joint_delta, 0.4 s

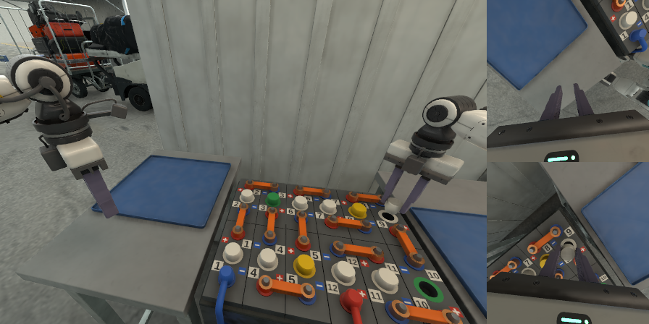R joints 80 64 -70 76 83 -100 74, 494 -479 72, 0 0 -100, -89 -45 0, 37. L joints 98 43 -81 89 -85 104 -4, 500 241 151, 0 0 -100, -77 -64 0, 30. Torso joints 314. Base. Camera 158 -12 463, 83 -11 -54, -13 -99 0

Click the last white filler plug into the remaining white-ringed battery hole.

R483503498501498518498463 B500500500
